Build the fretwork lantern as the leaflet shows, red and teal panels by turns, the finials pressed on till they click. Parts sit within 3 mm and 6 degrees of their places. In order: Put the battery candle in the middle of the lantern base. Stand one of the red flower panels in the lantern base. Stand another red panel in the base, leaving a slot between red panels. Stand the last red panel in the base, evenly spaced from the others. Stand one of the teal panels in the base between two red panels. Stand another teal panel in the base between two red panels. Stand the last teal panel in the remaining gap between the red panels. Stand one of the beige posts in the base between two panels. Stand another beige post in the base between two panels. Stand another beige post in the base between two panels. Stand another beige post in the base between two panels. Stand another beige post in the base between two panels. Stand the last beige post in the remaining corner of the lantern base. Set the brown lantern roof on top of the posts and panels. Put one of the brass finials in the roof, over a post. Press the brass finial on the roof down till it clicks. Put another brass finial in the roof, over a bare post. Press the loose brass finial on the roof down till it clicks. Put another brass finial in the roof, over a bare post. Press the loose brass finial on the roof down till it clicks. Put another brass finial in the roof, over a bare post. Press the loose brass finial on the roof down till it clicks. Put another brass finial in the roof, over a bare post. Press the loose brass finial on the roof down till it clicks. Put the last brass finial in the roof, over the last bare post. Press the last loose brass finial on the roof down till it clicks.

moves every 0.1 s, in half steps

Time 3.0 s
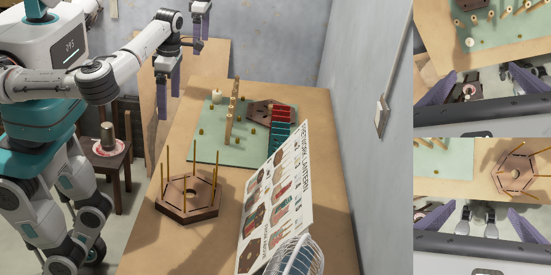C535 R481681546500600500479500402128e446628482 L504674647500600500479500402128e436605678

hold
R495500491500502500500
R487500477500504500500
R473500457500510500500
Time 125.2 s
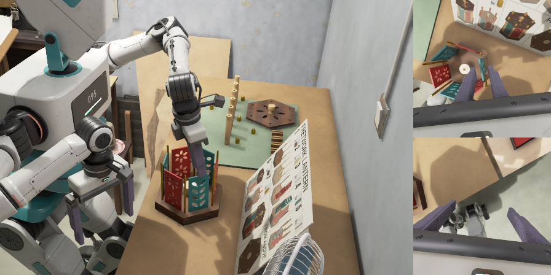C535 R450706445500600500429500430128e395662400 L506698492519598508536501407030e481630561

L500510494
hold
hold
L500500500500500500500
hold
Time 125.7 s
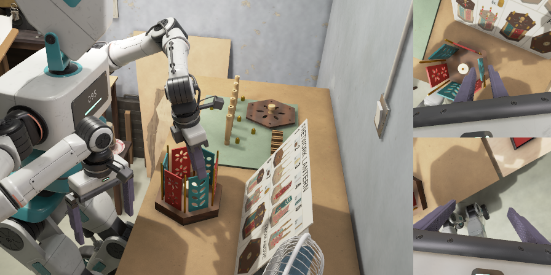C535 R450706445500600500429500430128e395662400 L506699491520598508538500407030e481630560

L500506500e497496499
L500516500501500502500
L500526500
L500532500
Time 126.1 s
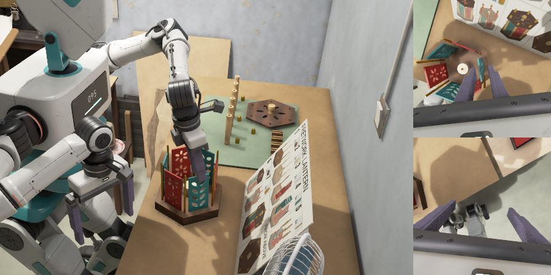C535 R450706445500600500429500430128e395662400 L506702491519598508538500407030e481631560

L500526500
L500518500
L500510500
hold
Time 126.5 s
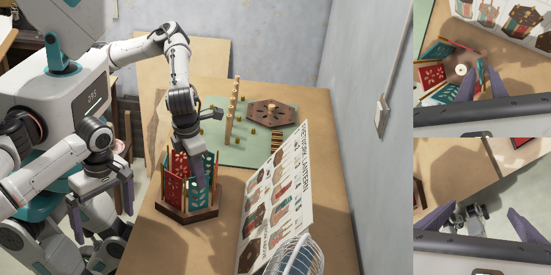C535 R450706445500600500429500430128e395662400 L506706491519598508538500407030e483633560

hold
L500500500500498500478
hold
hold
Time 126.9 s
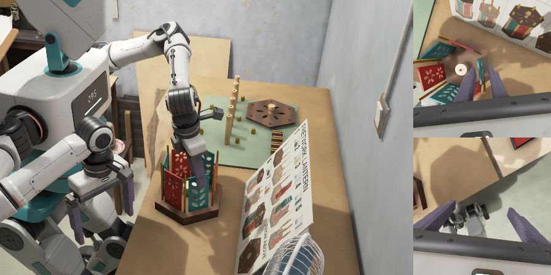C535 R450706445500600500429500430128e395662400 L506707491519598508539500408030e483633560

hold
hold
hold
hold
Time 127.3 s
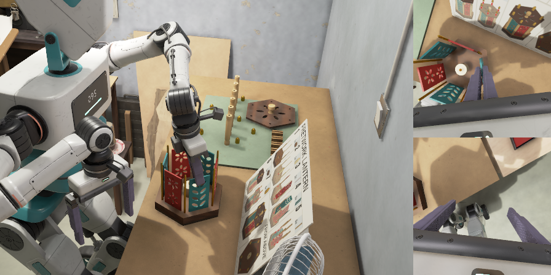C535 R450706445500600500429500430128e395662400 L506707491519598508539500408006e483633560

L500494500
L500488500
L500486500
L502486499
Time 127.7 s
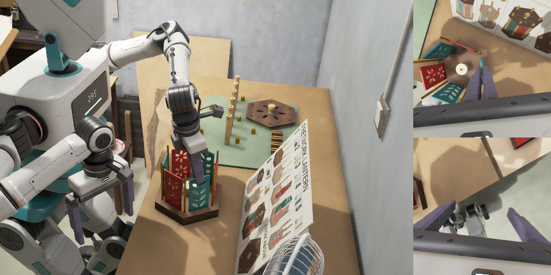C535 R450706445500600500429500430128e395662400 L506705491519598508539500408006e482632560

L502486499
L500486500
L498484501
L498484501
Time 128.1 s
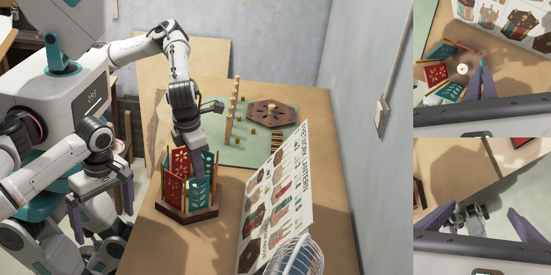C535 R450706445500600500429500430128e395662400 L506702491519598508539500408006e482631560

L500490500
hold
hold
L500494500
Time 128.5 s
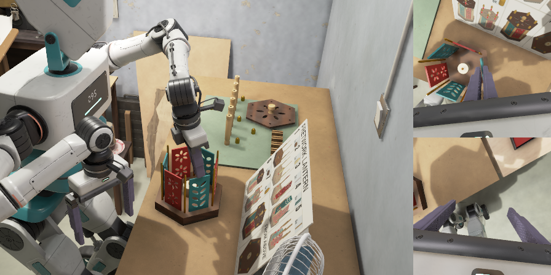C535 R450706445500600500429500430128e395662400 L506700491519598508539500408006e481631560

L501486504500504500527
L509476529499516503500e506480538
L516470558497530503500
L523476583498542505500
